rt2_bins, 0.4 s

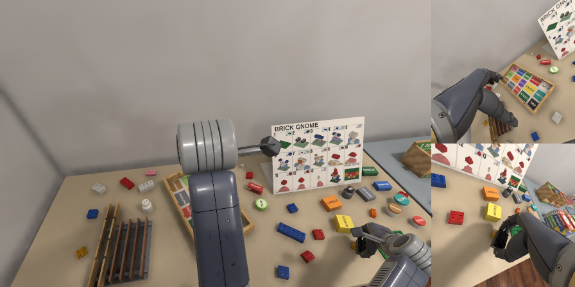R 339 -537 63, 0 0 -100, 81 -59 0, 43, tips 15 17 124, 23 75 125, 6 75 125, -10 43 56, -22 42 51. L 426 -49 381, 0 0 -100, -100 0 0, 96, tips 15 12 123, 21 -106 124, 4 -106 125, -13 -107 122, -28 -104 102. Base. Camera 116 -15 761, 75 -12 -65, -15 -99 0

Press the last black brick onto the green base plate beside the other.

0 126 88 133 128 128 186 182 128 128 128 128 128 128 128 128 128 128 128 128 128 128 128 128 128 128 128 128 128 0 128 128 128 128 128 128 128 128 128 128 128 128 128 128 128 128 128 128
